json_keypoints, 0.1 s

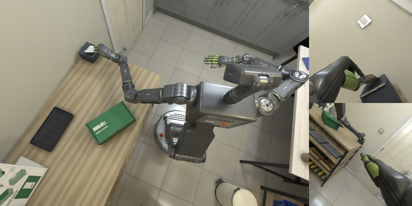R 416 -69 954, 1 34 -94, 2 94 34, 29, tips 55 104 74, 27 144 97, 5 153 102, -18 144 97, -40 123 85. L 378 829 983, 22 84 -50, -11 -48 -87, 0, tips 15 -38 123, 18 -48 124, 6 -43 64, -10 -42 58, -22 -41 52. Base. Camera -273 376 1885, 33 -3 -94, 15 -99 9
{"right": {"points": [414.7, -109.6, 1067.1, 414.9, -91.8, 945.9, 416.1, -45.4, 962.8], "thumb": [55.2, 103.9, 74.5], "index": [26.8, 143.5, 97.1], "middle": [4.7, 152.9, 101.9], "ring": [-17.9, 144.5, 97.0], "little": [-40.2, 122.6, 85.3]}, "left": {"points": [351.3, 728.0, 1042.1, 376.9, 823.9, 973.9, 379.0, 833.6, 991.3], "thumb": [15.2, -37.7, 123.1], "index": [17.7, -48.4, 124.0], "middle": [6.1, -43.5, 64.4], "ring": [-9.6, -41.7, 57.6], "little": [-21.5, -41.5, 52.1]}, "base": [0.0, 0.0, 0.000]}

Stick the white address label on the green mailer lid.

{"right": {"points": [414.5, -109.7, 1067.0, 414.9, -92.1, 945.7, 416.1, -45.3, 962.8], "thumb": [55.4, 103.8, 74.5], "index": [26.8, 143.4, 97.2], "middle": [4.9, 152.9, 102.0], "ring": [-17.9, 145.3, 96.8]}, "left": {"points": [347.8, 716.0, 1081.4, 373.2, 811.9, 1013.3, 375.4, 821.6, 1030.6], "thumb": [16.1, -45.5, 120.4], "index": [18.7, -39.4, 120.9], "middle": [6.1, -44.4, 63.3], "ring": [-9.7, -42.2, 56.4], "little": [-21.5, -42.0, 51.0]}, "base": [-0.2, -0.2, 0.000]}
